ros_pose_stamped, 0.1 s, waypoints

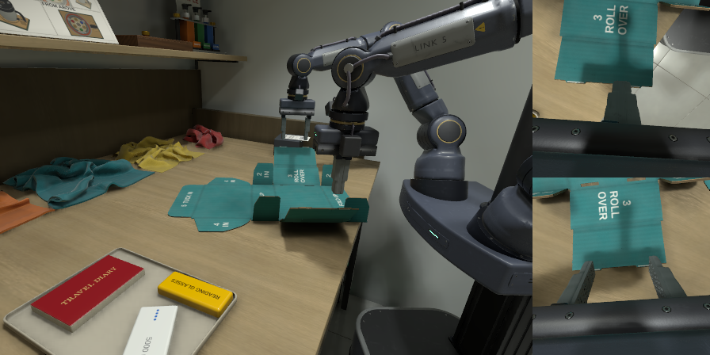R 517 -266 144, 0 0 -100, 100 2 0, 65. L 475 159 141, 0 0 -100, -100 -2 0, 0. Base. Camera 636 689 363, -3 -93 -36, -100 2 4
right_pose: {position: {x: 0.5168, y: -0.2659, z: 0.1443}, orientation: {x: -0.700, y: -0.715, z: 0.000, w: 0.002}}
right_gripper: {position: 0.0649}
left_pose: {position: {x: 0.4746, y: 0.1589, z: 0.1406}, orientation: {x: -0.716, y: 0.698, z: -0.001, w: 0.000}}
left_gripper: {position: 0.0000}
base: {forward: 0.0000, left: 0.0000, turn_left: 0.000}

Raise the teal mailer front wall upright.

right_pose: {position: {x: 0.5236, y: -0.2439, z: 0.1421}, orientation: {x: -0.699, y: -0.715, z: 0.000, w: 0.000}}
right_gripper: {position: 0.0855}
left_pose: {position: {x: 0.4508, y: 0.1567, z: 0.1395}, orientation: {x: -0.716, y: 0.698, z: 0.001, w: 0.000}}
left_gripper: {position: 0.0004}
base: {forward: 0.0000, left: 0.0001, turn_left: 0.000}
